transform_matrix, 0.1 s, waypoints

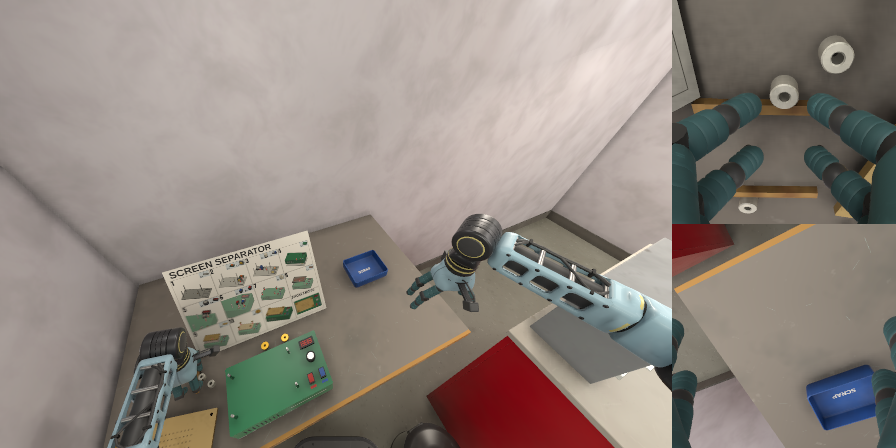R 418 -258 267, 0 0 -100, 0 100 0, 112, tips 19 -66 131, 19 66 131, -19 66 131, -19 -66 131. L 300 409 32, -6 14 -99, -91 -41 0, 26, tips 19 21 131, 19 -21 131, -19 -21 131, -19 21 131. Base. Head 0 43. Camera 136 0 785, 73 0 -68, 0 -100 0
right matrix: -1.000 -0.002 0.000 0.418 -0.002 1.000 -0.001 -0.258 0.000 -0.001 -1.000 0.267; gripper: 0.112; thumb: 0.019 -0.066 0.131; index: 0.019 0.066 0.131; middle: -0.019 0.066 0.131; ring: -0.019 -0.066 0.131
left matrix: 0.410 -0.910 -0.061 0.300 -0.900 -0.415 0.137 0.409 -0.150 -0.002 -0.989 0.032; gripper: 0.026; thumb: 0.019 0.021 0.131; index: 0.019 -0.021 0.131; middle: -0.019 -0.021 0.131; ring: -0.019 0.021 0.131
base: 0.000 0.000 0.000
head: 0.000 0.751

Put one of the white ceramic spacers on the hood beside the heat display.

right matrix: -1.000 -0.002 -0.003 0.418 -0.002 1.000 -0.001 -0.258 0.003 -0.001 -1.000 0.267
left matrix: 0.406 -0.912 -0.059 0.301 -0.901 -0.410 0.138 0.408 -0.150 -0.003 -0.989 0.023
head: -0.004 0.748
